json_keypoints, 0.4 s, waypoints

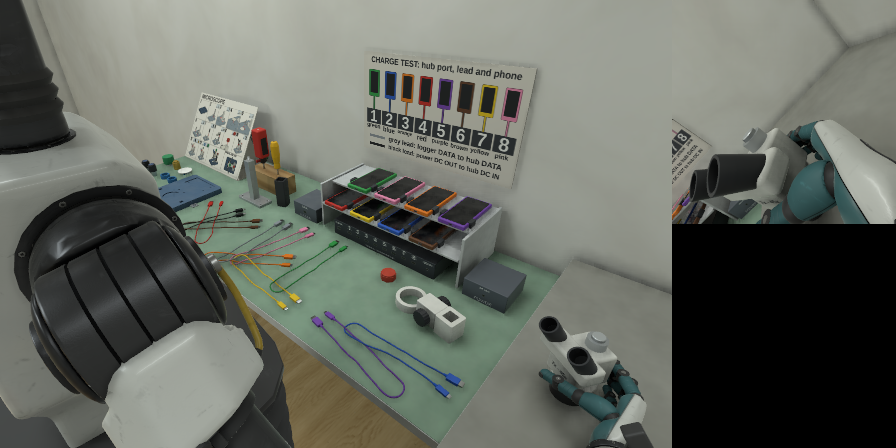R 562 -335 887, 45 89 -10, 89 -45 0, 96, tips 15 -9 124, 21 105 124, 4 103 125, -12 102 122, -28 98 106. Base. Camera 4 -440 1442, 51 68 -52, 78 -62 -4
{"arm": {"points": [508.2, -441.7, 899.2, 509.8, -309.0, 886.7, 613.5, -361.0, 886.7], "thumb": [15.2, -9.1, 124.0], "index": [20.8, 105.4, 124.2], "middle": [3.7, 103.1, 125.3], "ring": [-12.4, 102.2, 121.8], "little": [-27.6, 98.1, 105.6]}, "base": [0.0, 0.0, 0.000]}

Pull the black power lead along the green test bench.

{"arm": {"points": [472.1, -512.5, 944.9, 472.9, -382.4, 915.9, 576.4, -434.8, 915.7], "thumb": [14.8, -8.8, 124.4], "index": [20.9, 102.2, 125.3], "middle": [3.7, 102.8, 125.3], "ring": [-12.1, 102.7, 121.7], "little": [-27.9, 101.4, 104.2]}}
